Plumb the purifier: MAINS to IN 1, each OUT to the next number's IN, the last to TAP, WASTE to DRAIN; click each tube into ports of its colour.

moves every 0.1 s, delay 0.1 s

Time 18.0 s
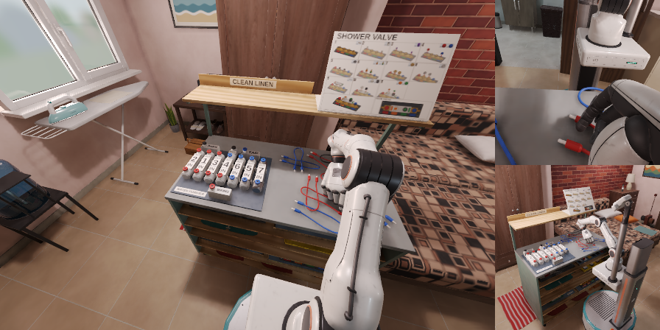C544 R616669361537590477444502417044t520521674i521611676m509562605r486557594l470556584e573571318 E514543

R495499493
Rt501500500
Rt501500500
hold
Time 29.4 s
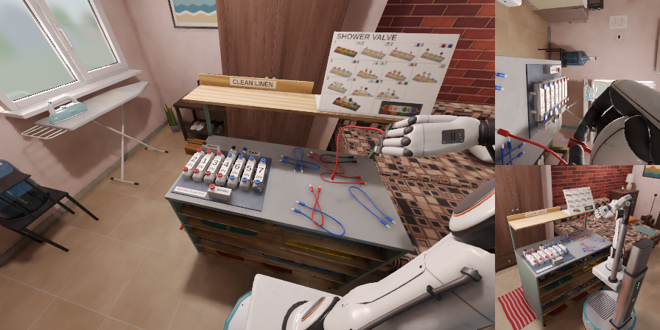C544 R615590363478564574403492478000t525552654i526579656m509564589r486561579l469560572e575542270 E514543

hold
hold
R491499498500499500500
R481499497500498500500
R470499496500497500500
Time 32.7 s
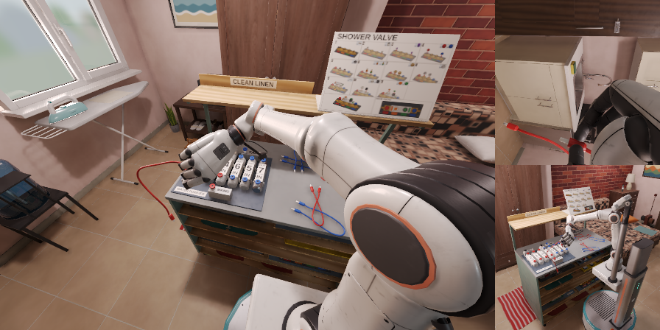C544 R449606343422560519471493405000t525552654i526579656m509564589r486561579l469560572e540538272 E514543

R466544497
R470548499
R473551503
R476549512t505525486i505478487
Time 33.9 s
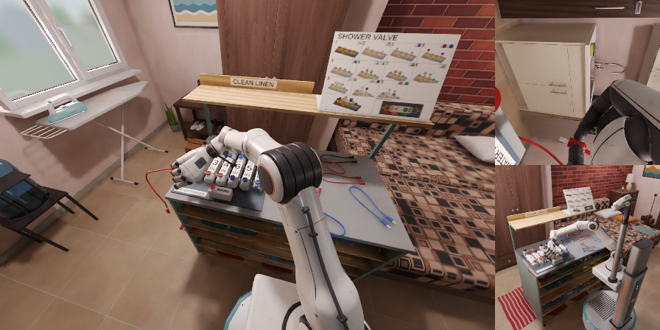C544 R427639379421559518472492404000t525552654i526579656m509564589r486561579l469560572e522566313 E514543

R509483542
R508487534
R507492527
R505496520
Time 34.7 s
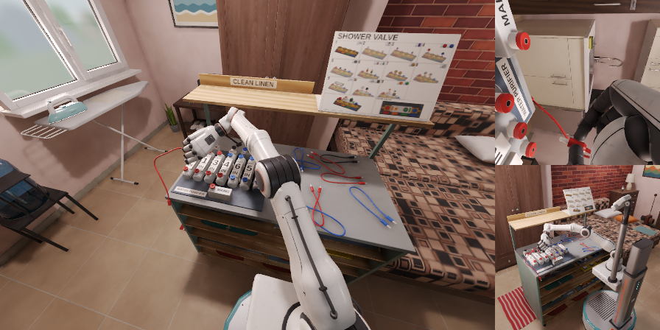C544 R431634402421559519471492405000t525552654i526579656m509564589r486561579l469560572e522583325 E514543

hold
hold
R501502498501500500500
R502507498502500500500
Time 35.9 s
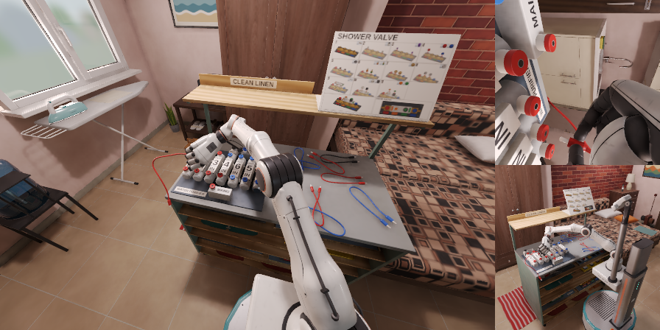C544 R433644402422559524470499405000t525552654i526579656m509564589r486561579l469560572e523580324 E514543

R502508498
R501506499
R501504499
R501503499
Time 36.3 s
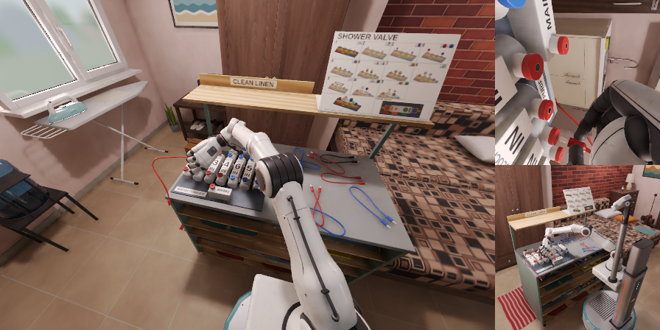C544 R433648402423559524470501404000t525552654i526579656m509564589r486561579l469560572e522580324 E514543

R502501498
R502502499
R502502499
R502500499
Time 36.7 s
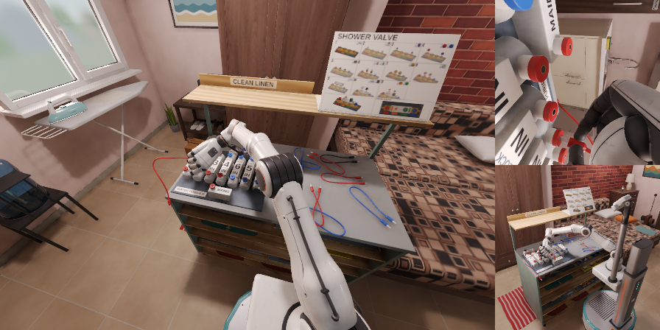C544 R433649402423559524470501404000t525552654i526579656m509564589r486561579l469560572e522580324 E514543

R503500499
hold
hold
R503501498
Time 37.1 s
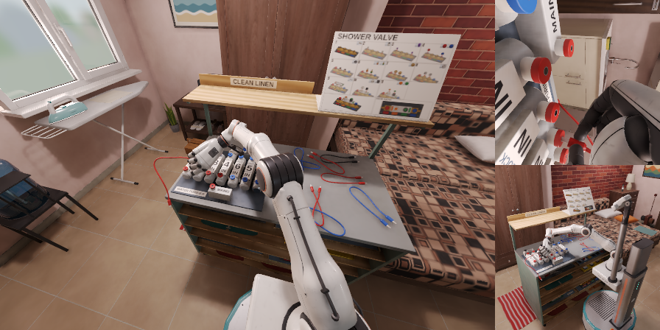C544 R434649402423559524470501404000t525552654i526579656m509564589r486561579l469560572e523580324 E514543

R504502497
R504502498t504523487i504480488
R504503498t504522488i504480489
R505503498i504481489
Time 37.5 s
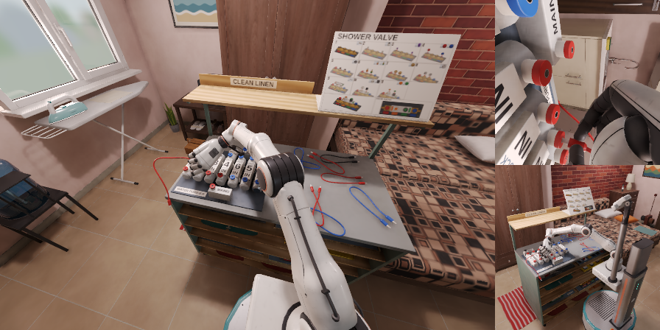C544 R435649401423558524470501404000t525552654i526579657m509564589r486561579l469560572e523580324 E514543

R505503498t505521488
hold
hold
hold
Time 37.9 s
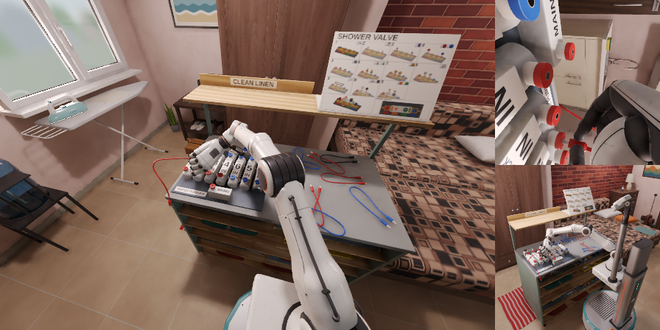C544 R435650401423558524470501404000t524552654i526579657m509564589r486561579l469560572e523579324 E514543

R505503498t505520489i504482490
Rt504518490i503484491
R503505499t504517491i503485492
R501506499
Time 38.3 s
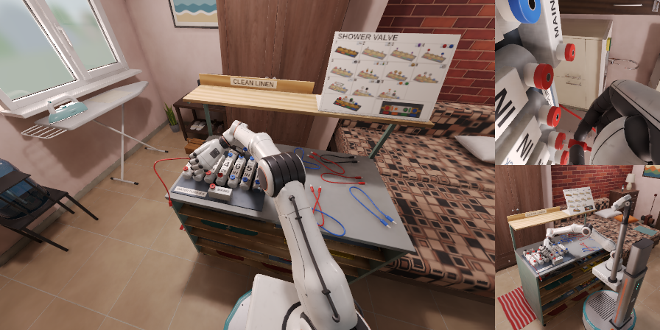C544 R436650401423558524470501404000t524552654i526579657m509564589r486561579l469560572e524579324 E514543

R501506499t505516491i503486492
R502506499t505515492
Ri503486493
hold
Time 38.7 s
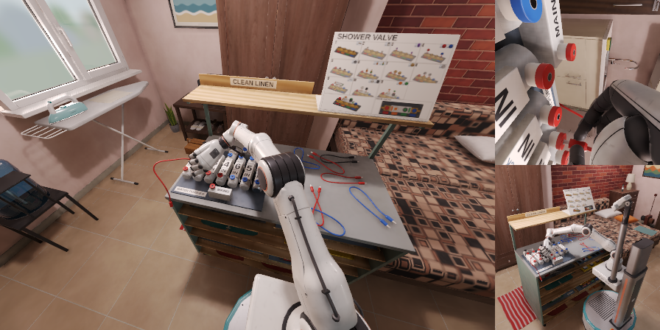C544 R435651401423559524470501404000t525552654i526579657m509564589r486561579l469560572e523580324 E514543

hold
hold
R502504499t505522487i504479487m500500501l501499501
R502505499t506529482i505472481
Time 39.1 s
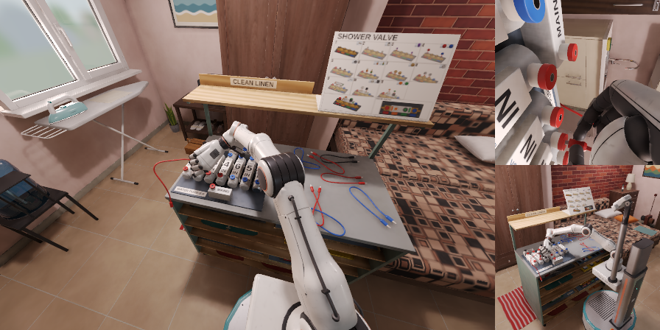C544 R435651401423559524470501404000t525552654i527580657m509564589r486561579l469560572e523580324 E514543

R502507499t506530481m499500500
R502509499t507531481i507471481m500500499
R502511499
R502513499
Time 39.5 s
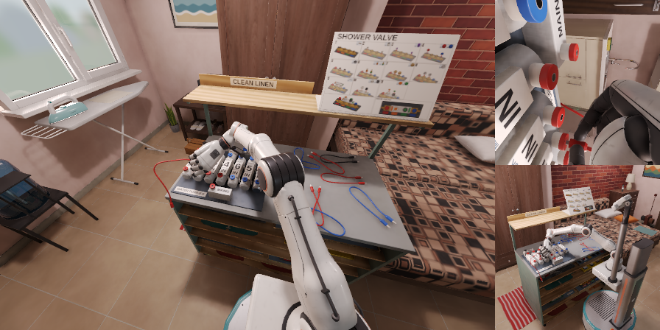C544 R435651401422558524470501404000t524552654i526580657m509564589r486561580l469559573e523580324 E514543

R502514499t505530482i507470479
R502515499
hold
hold
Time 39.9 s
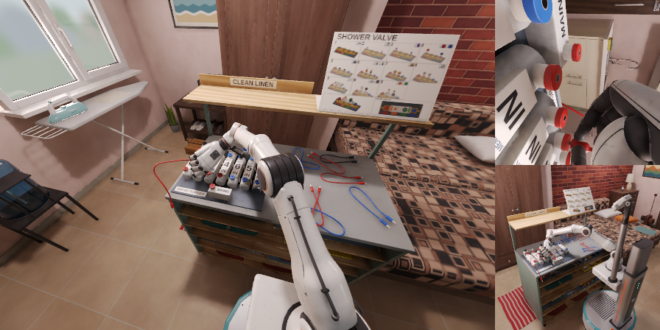C544 R435652401423558524470501405000t521553654i526580657m509564589r486561580l469559573e523580325 E514543

hold
R501513499498500500500
R502514499495500501500
R502514499495500500500
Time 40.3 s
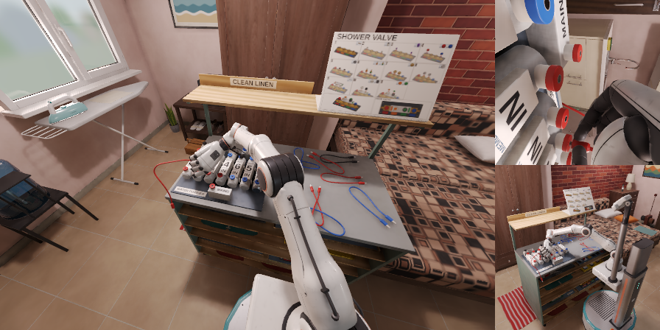C544 R435653401422558523470499405000t520553653i526580657m509564589r486561580l469559573e523582326 E514543

R501514499496500498500
R500511499500500495500
R500511498505500493500
R500512498509500496500
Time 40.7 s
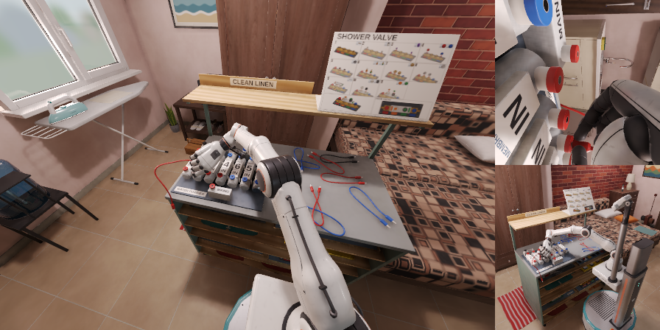C544 R435653401424561521470496405000t520553654i526580657m509564589r486561580l469559573e523584326 E514543

R501512498510500502500
R502513499505500507500
R502513500499500508500
R501512500495499502500
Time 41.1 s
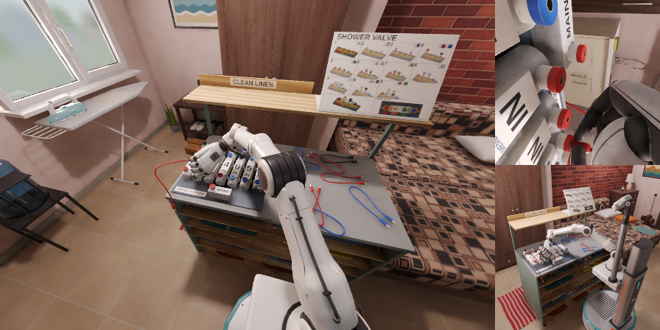C544 R435653401421555527470503405000t521553654i526580657m509564589r486561580l469559573e524579324 E514543

R500511500495499496500
R500511499497500495500
hold
hold
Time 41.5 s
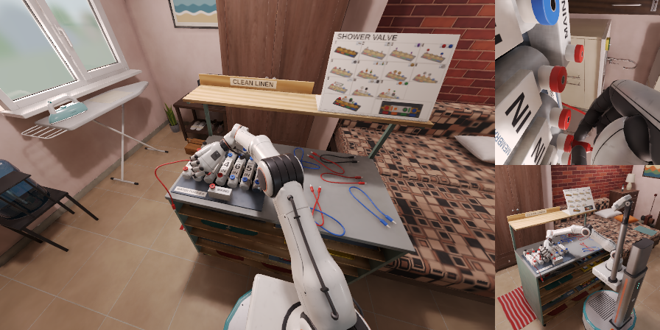C544 R435653401422558524470499405000t521552654i526580657m509564589r486561580l469559573e523581325 E514543

R501514499501500499500
R501516499502500499500
R501517499
hold
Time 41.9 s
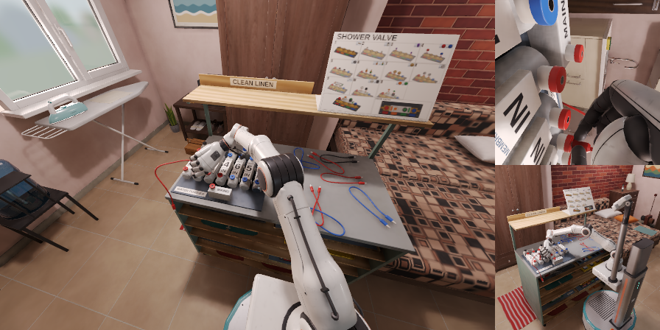C544 R435653401422558525470500405000t521553654i526580657m509564589r486561580l469559573e523581325 E514543

R501518499
hold
hold
R500507499
R500497499
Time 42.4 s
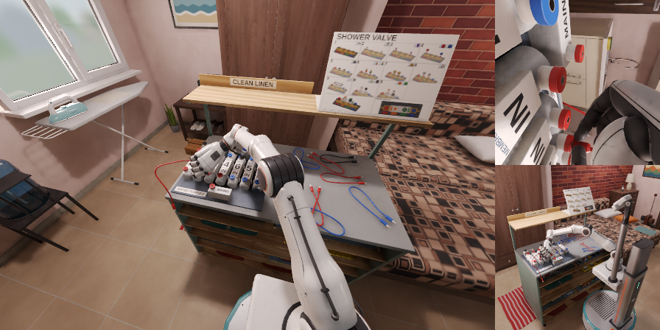C544 R435653401422558525470500405000t521552654i526580657m509564589r486561580l469559573e523581325 E514543

R500495499
hold
hold
R501498498500500500500
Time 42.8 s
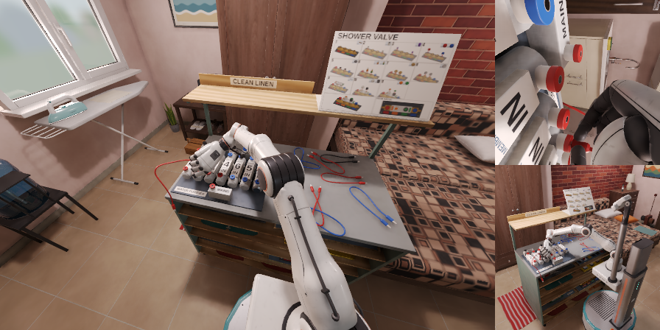C544 R436653401423559524470500405000t522552654i526579657m509564589r486561580l469559573e523580324 E514543

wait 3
Rt504519490i504481488
Rt501503499i501496499
Rt500499500i500501500
Rt500498500
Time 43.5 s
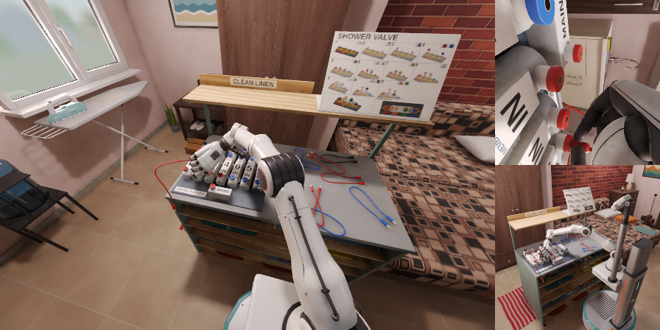C544 R436653401423559524470500405000t522552654i526579657m509564589r486561580l469559573e524580324 E514543

Rt500498499i499502499
Rt500498500i500503500
Rt500494500i499508500m500499505r500498503l500499502
R501500499t501494500i499506499m500499508r500496505l501496504
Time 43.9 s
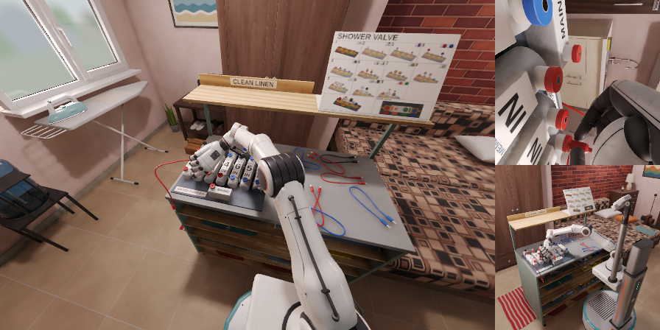C544 R436653401423559524470500405003t522549654i526582657m509564589r486561580l469559573e523580324 E514543

Rt502497500m500499508r500497509l501498507
Rt502501500m499500509r500499508l501499504
R501497499m500500503r500500506l501500503
R499493500498500501500i500499500m500500503l500500502
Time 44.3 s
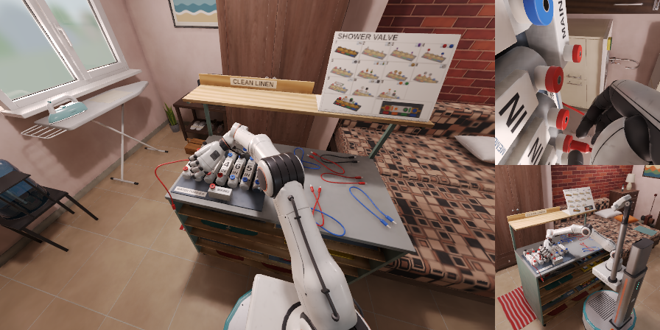C544 R436653401423559524470500405009t524545654i525588656m509562600r486558589l469556579e523580324 E514543

R498490500496500502500m500500503r500500503l500500502
R499490500495500502500r500500503l500500502
R499491500495500502500m500500503l501500502
R499491500495500502500m500500503l501500503
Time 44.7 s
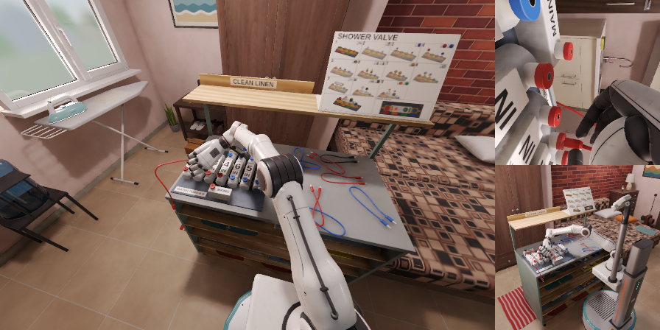C544 R435650401422559521470495405008t524546654i525588656m509562603r486557593l469556581e523582325 E514543

R499493500495500502500
R500495499
R500498499
hold
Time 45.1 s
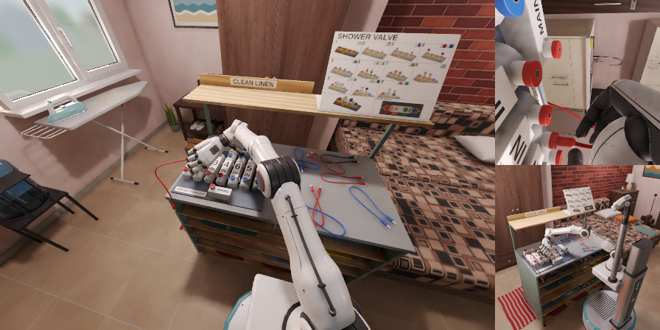C544 R434647401421559517470488405007t524546654i525588656m509562605r486557594l470556584e523586327 E514543

hold
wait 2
R502498498
hold
hold
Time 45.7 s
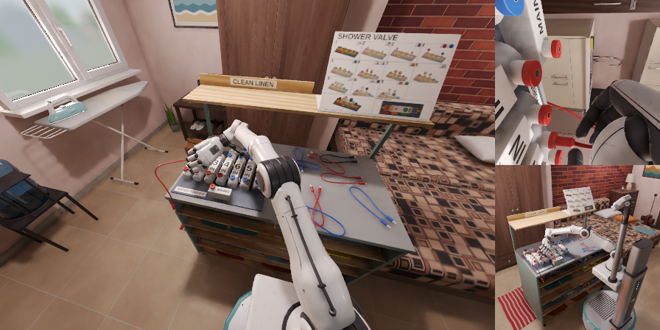C544 R434647401421558518470488405007t524546654i525588656m509562605r486557594l470556584e523585327 E514543

hold
R500500499
R500501499
R501501499
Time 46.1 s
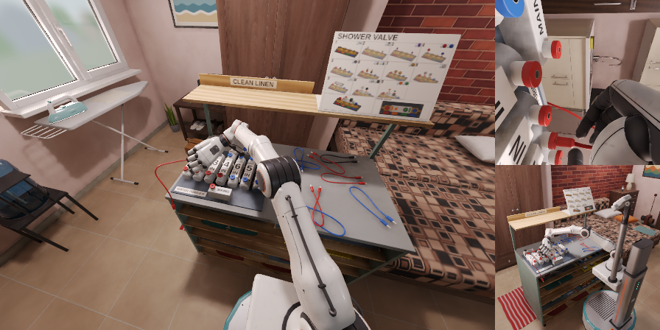C544 R434647401421558518470488405007t524546654i525588656m509562605r486557594l470556584e523586327 E514543

hold
R501499499
hold
Rt500502500i500497500
Rt500504500i500495500
Rt500504500i501495500
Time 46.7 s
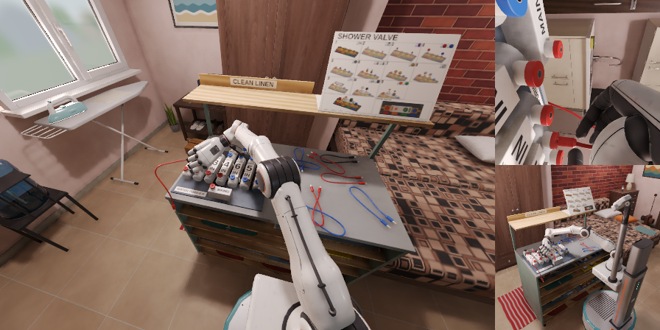C544 R434648401421558518470488405007t524546654i525587657m509562605r486557594l470556584e523586327 E514543

Rt500504500i501495500
Ri501495500
Rt500503500i500495500
Rt500503500i500495500
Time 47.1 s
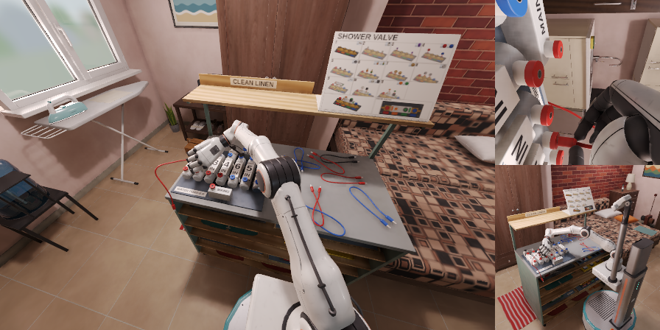C544 R434648401421558518470488405000t524551654i526581657m509562606r486557594l470556584e523586327 E514543

Rt500499500i500499499
Rt501502499i501496498m500500499r500500499l500500499
Rt501505498i501494497m500499495r500500496l500500496
Rt501507498i501493497l501500496
Rm500500495r500500496l501501496
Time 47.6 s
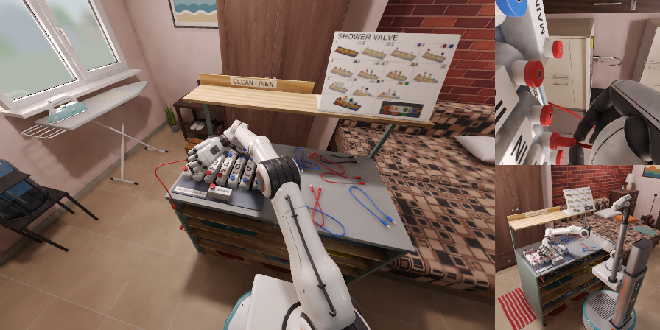C544 R434648401421558518470488405000t524552654i526578657m509562604r486557592l470556583e523586327 E514543

Rt501506497i501493497m500500495r500500496l501501497
Rt501506497r500500496l501501497
Rt501507497m500500496r500501496l500501497
Rt501510496i502490495m500500496r499501496l500501497
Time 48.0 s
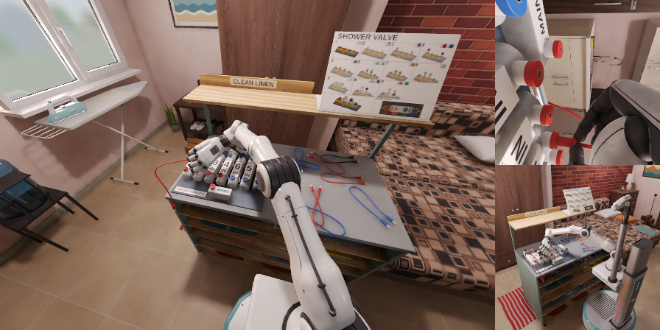C544 R434648401421558518470488405000t524552655i526578657m509561597r486557587l470557577e523586327 E514543

R501500500t503519490i504481489m500501496
R501501500t504529483i506472481r499501497l500501498
R501504500t505531481i507471479m500501497l500501498
R501506499m500501497r500502497
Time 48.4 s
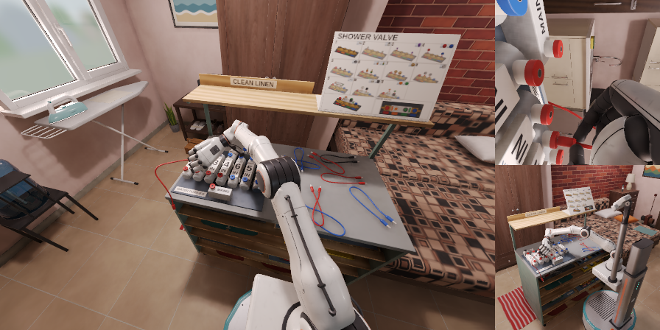C544 R434648402421558518470488405000t524553655i526577656m510562592r486558583l469559574e523586327 E514543

R502509499
R501511499r500502498l500500499
R501512499m500501499
R501512499
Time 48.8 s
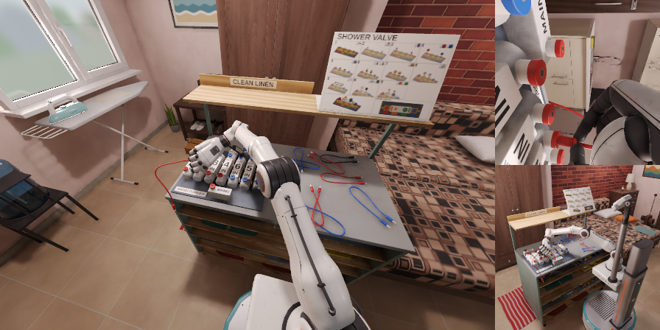C544 R434648402420558518470488405000t523554654i526577656m510563590r486560580l469559573e523587328 E514543

hold
hold
R502507499
R502502499
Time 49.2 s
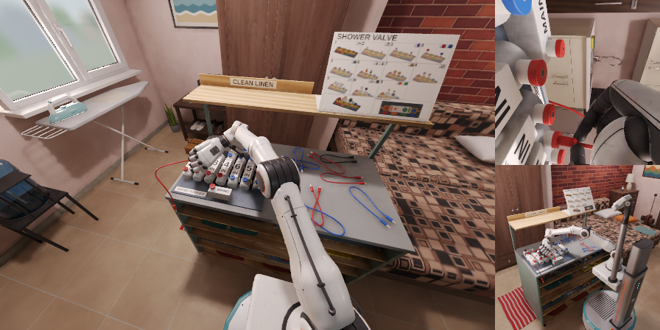C544 R434648402421558518470488405000t523554654i526577656m510564589r486561580l469559573e523587328 E514543

R502498499
R502495499
R502494499
hold
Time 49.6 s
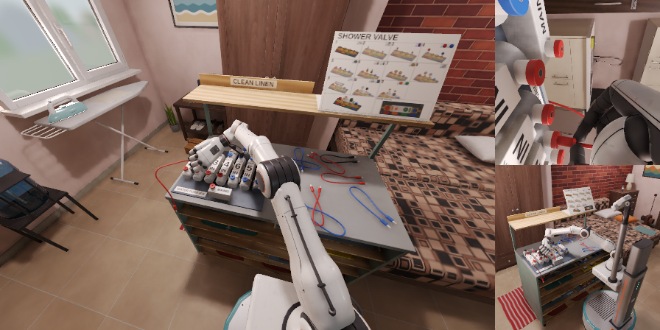C544 R434648401421559518470488405000t524554655i526576656m510564589r486561580l469559573e523586327 E514543

hold
R501498498
hold
hold
